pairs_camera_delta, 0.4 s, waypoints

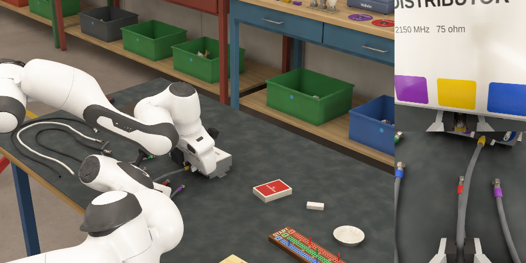R -139 156 1824, 43 23 87, 86 21 -48, 6. L -21 98 1931, 7 75 66, 64 47 -60, 11. Camera 968, -3 -90 -44

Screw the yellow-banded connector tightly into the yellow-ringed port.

R: position x=+1 y=+0 z=+0 rotation rx=+0.2 ry=+0.1 rz=-0.1 grip=-3 | L: position x=+1 y=+1 z=-1 rotation rx=+12.1 ry=-4.3 rz=+9.0 grip=+10
